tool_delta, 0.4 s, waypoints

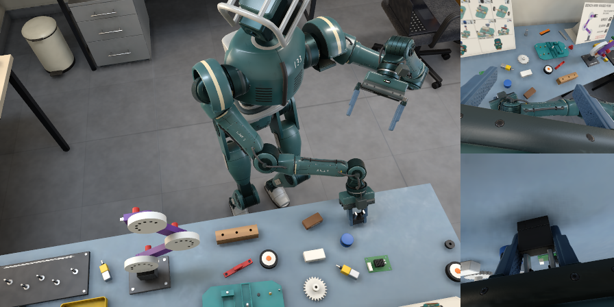R 389 1287 519, 12 84 -53, 98 -1 21, 40. L 350 857 646, -38 55 -74, -91 -8 41, 110. Base. Camera 1308, -4 84 54, 100 5 0

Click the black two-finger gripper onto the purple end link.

R474462457488505504490 B500500500
